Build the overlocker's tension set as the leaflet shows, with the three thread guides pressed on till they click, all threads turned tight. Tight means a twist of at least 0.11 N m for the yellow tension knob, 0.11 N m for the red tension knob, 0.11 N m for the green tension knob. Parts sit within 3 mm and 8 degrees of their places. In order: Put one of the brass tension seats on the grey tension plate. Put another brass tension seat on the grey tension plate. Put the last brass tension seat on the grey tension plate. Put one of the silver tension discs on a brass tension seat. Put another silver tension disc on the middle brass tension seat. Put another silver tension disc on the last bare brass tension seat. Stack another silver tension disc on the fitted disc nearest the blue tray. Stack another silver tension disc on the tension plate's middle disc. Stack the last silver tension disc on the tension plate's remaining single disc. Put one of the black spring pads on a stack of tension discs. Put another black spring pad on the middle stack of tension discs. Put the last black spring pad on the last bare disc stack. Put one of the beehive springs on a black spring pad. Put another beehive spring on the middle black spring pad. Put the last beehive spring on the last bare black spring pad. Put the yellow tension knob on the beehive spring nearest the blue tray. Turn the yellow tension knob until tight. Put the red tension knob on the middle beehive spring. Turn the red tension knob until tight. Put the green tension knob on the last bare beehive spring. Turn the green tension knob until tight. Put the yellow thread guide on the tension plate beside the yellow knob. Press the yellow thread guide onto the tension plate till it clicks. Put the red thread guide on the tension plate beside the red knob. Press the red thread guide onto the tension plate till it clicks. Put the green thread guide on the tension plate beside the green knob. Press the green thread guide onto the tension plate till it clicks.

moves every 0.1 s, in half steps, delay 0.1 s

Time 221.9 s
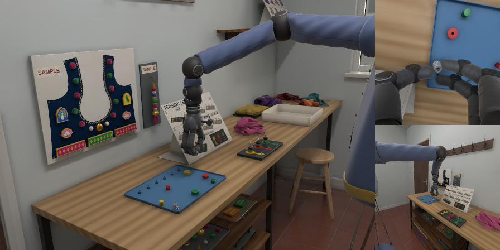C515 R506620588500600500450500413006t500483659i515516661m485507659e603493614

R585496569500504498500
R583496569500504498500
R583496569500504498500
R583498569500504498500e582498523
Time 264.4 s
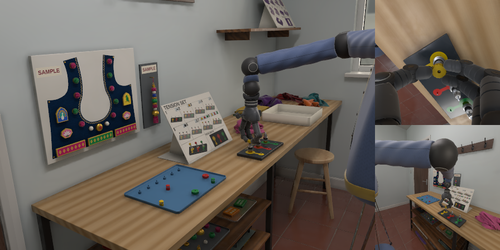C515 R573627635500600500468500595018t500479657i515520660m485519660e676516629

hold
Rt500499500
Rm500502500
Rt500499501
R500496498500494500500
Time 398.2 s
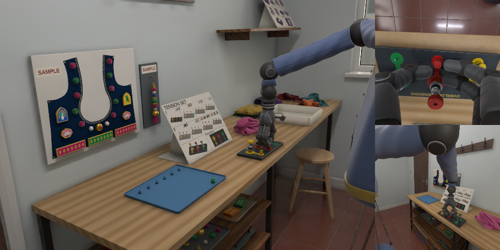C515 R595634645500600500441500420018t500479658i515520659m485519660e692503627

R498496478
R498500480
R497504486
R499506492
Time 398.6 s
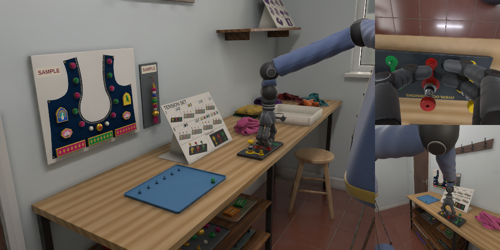C515 R595633642500600500441500420018t500479658i515520659m485520660e692503627

R500508496
R500508498
R500510498i500500501
R500512496t500499502
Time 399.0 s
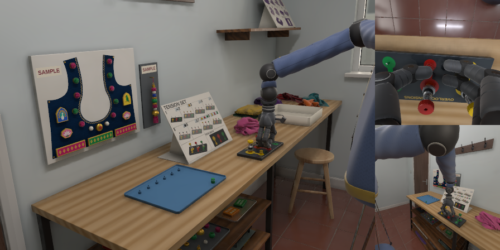C515 R594635641500600501440500420017t500480657i515520659m485520660e691504627

R500516496e496506502
R500518496t500499504e496506502
R498520496t500498505e496508502
R498522494t500498506e494510502
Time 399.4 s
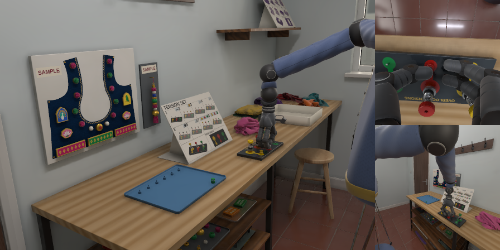C515 R595636641500600501440501420017t500480655i515520660m485520660e691503627

Rt500497507
R498520494t500497508
R498512494
R498504494t500496509
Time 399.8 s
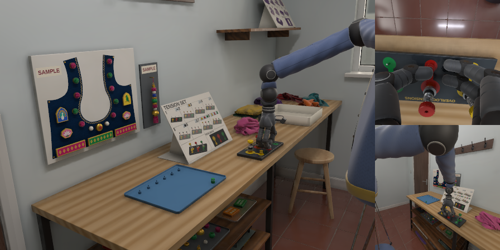C515 R595636641501600502440502420016t500481655i515520660m485520660e690503627

R498494494t500495508
R500486496t500495507
R502488504
R505492512
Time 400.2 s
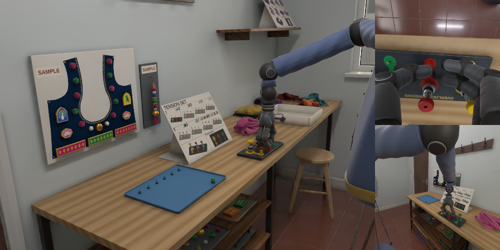C515 R594633641500600501441501420019t500478662i515520660m485520660e691503627

R507496517t500498501
R505500516t500499499
R503508510t500502496
R500516500t500503495
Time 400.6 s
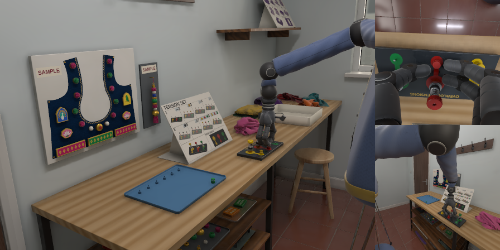C515 R595634645500600500441500420021t500476663i515520660m485520660e692503627

R500518496
R500516498
R500508498
hold
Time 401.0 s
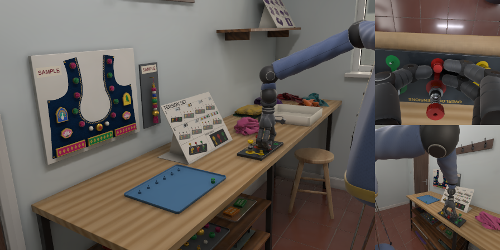C515 R595638645500600500441500420018t500479659i515520660m485520660e691505627

hold
Rt500504500i500495500m500496500
Rm500495500
Rt500504500i500495500m500495500
Rt500504500i500495500m500495500
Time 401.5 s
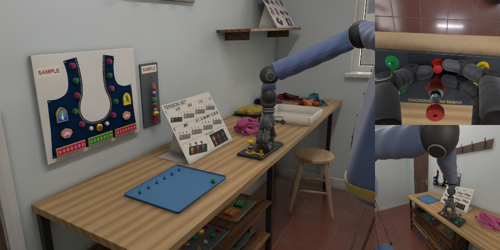C515 R595638645500600500441500420012t500482659i515517660m485517660e691505627

Rt500499500i500499500m500495500
Ri500500499m500495500
Rm500495500
Rt500501499i500498499m500500499
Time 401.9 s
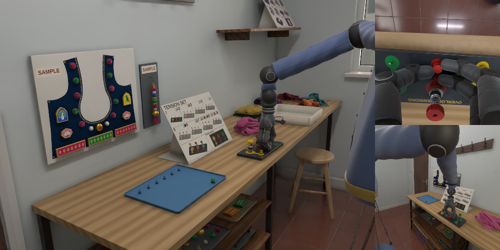C515 R595638645500600500441500420009t500482659i515515661m485511660e691505627

Rt500502499
R500494498i500497499m500501500
R500492498
R500490498
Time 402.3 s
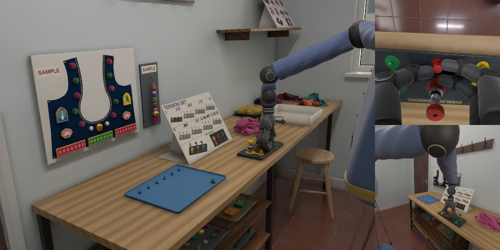C515 R595638645500600500441500420008t500483658i515515661m485510659e691505627

hold
R500492498
hold
hold
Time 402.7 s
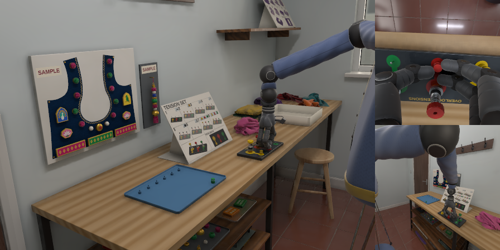C515 R595637645500600500441500420007t500483658i515515661m485510660e691505627

hold
Ri500499499
Rt500499500i500499500
Rt500498500i500502500m500502500
Rt500497500i500503500m500503500
Rt500496500i500504500m500505500
Ri500504500
Rt500499500i500502499m500506500
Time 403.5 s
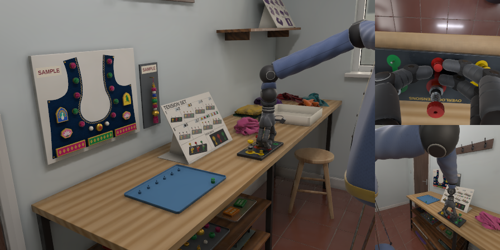C515 R595637645500600500441500420014t500479658i515519661m485514660e691504627

Rm500505500
hold
hold
R500490496e500494500
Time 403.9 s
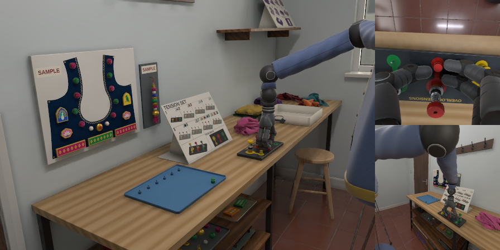C515 R595637645500600500441500420018t500479658i515520660m485519660e691504627

R500476496e498486500
R498458496e506488498
R495446492e504486498
R488444479
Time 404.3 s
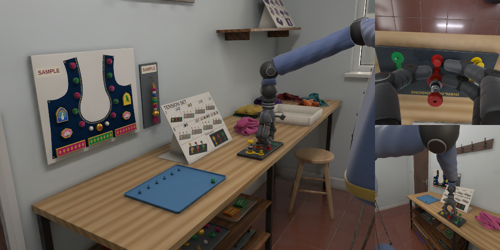C515 R595632645500600500441500420018t500479658i515520660m485519660e692502627

R469446463
R452458444
R439468431e445488508
R434480422e437484507
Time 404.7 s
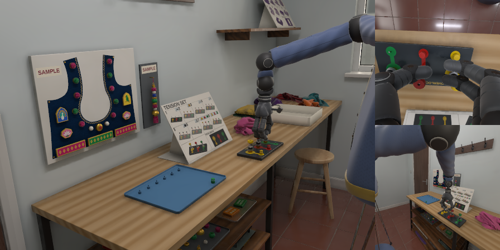C515 R587621636500600501441500420018t500479658i515520660m485519660e689498627

R432488420e429488506
R432494420
R432496420
R432500420e422498502
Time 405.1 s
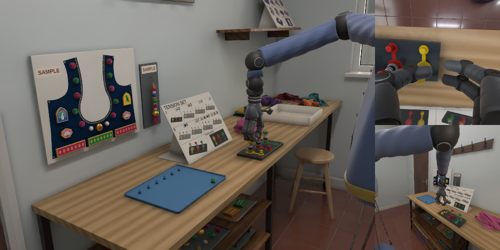C515 R572619619500600501440501420018t500479658i515520660m485519660e674495628

R432496418
R432496418
R432498420
R432498420e416500491
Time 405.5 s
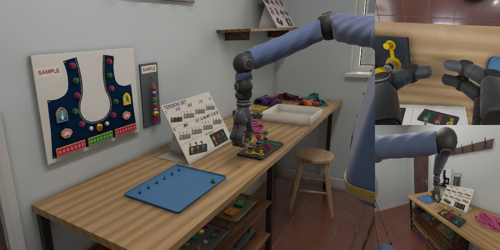C515 R557620602500600501440501420018t500479658i515520660m485519660e655495628

R432496420e415496487
R432496420e411502483
R432500420e413506481
R432504420
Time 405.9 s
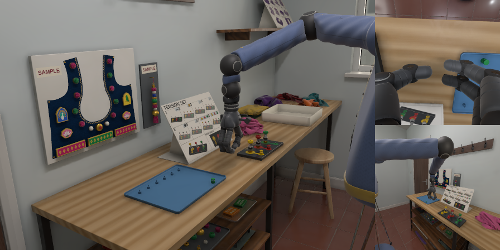C515 R541620585500600501441501420018t500479658i515520660m485519660e635494625

R432506420
R436512425
R442522429e422518472
R451530440
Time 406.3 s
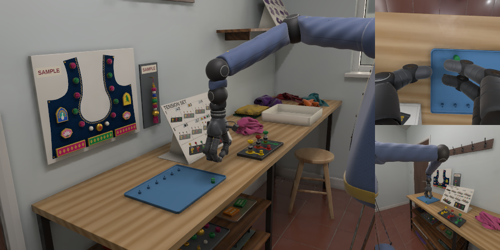C515 R527623568500600500441501420018t500479658i515520660m485519660e615497619

R465534457
R480534472
R491528487
R497518494
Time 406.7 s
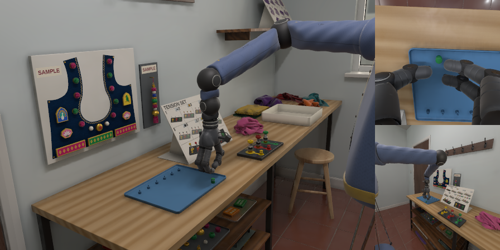C515 R520630560500600500440500420018t500479658i515520660m485519660e603502614

R500508496
hold
hold
hold
R500516498
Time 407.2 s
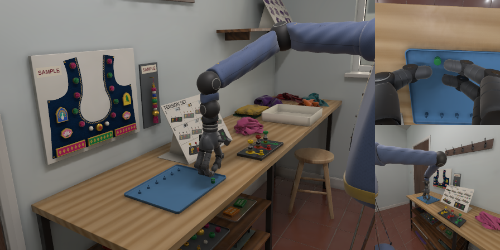C515 R520632560500600500441500420018t500479658i515520660m485519660e602504614

R500534498500498500500
R500538498e496524500
R500532498e496518500
R500516498
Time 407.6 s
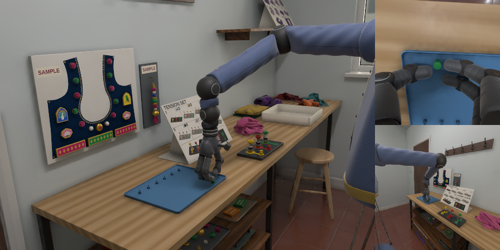C515 R520638560500600500441500419018t500479658i515520660m485519660e601507613

hold
hold
hold
hold
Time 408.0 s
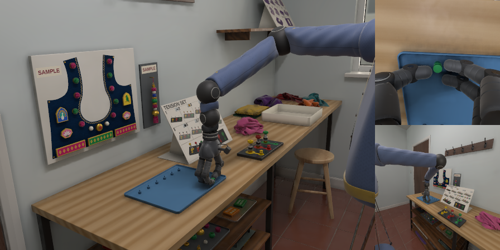C515 R520641560500600500441500419018t500479658i515520660m485519660e600509613

Rt500506500i500495500m500495500
hold
Ri500495500m500495500
Rt500500501i500498500m500495500
Rt500498500i500500499m500495500
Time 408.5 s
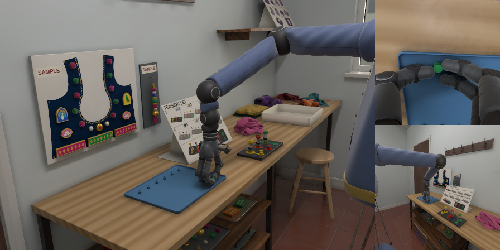C515 R520641560500600500441500419010t500484658i515517660m485515660e600509613

Rm500495500
Rm500495500
Rt500502499i500499500m500500499
Rt500504499i500497500m500500499
